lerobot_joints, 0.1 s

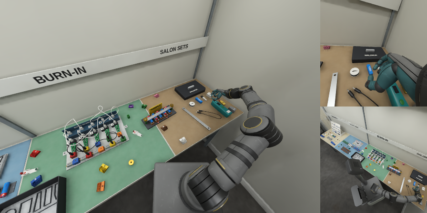R joints 58 58 41 59 14 52 -29, 592 -221 156, 5 55 -84, 100 -9 -1, 10, tips 15 24 91, 14 55 92, 5 37 62. Torso joints 549. Base. Head 0 48. Camera 19 158 699, 67 0 -74, 0 -100 0
{"j1.pos": 58.2, "j2.pos": 58.0, "j3.pos": 40.6, "j4.pos": 58.9, "j5.pos": 13.7, "j6.pos": 52.5, "j7.pos": -29.5, "grip.pos": 12, "thumb_x.pos": 14.5, "thumb_y.pos": 23.7, "thumb_z.pos": 90.6, "index_x.pos": 14.4, "index_y.pos": 55.4, "index_z.pos": 91.6, "middle_x.pos": 5.2, "middle_y.pos": 36.7, "middle_z.pos": 62.1, "t1.pos": 548.5, "forward.pos": 0.0, "left.pos": 0.0, "turn_left.pos": 0.0, "pan.pos": 0.0, "tilt.pos": 48.1}

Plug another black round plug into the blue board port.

{"j1.pos": 58.6, "j2.pos": 61.7, "j3.pos": 40.4, "j4.pos": 60.4, "j5.pos": 13.7, "j6.pos": 48.8, "j7.pos": -32.9, "grip.pos": 13, "thumb_x.pos": 14.6, "thumb_y.pos": 23.8, "thumb_z.pos": 90.6, "index_x.pos": 14.1, "index_y.pos": 54.8, "index_z.pos": 90.8, "middle_x.pos": 5.2, "middle_y.pos": 36.8, "middle_z.pos": 61.6, "t1.pos": 548.5, "forward.pos": 0.0, "left.pos": 0.0, "turn_left.pos": 0.0, "pan.pos": 0.0, "tilt.pos": 48.1}
